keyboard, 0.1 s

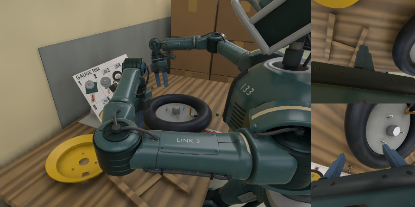R 26 424 989, 16 93 -32, 37 -36 -86, 89. L -69 404 589, 1 100 1, 58 -1 81, 0. Base. Camera 584, -1 48 88, 100 2 0

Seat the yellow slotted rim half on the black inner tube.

R> a13 s15 i1 q6 l1 x8 L> a7 f2 s2 q1 j1
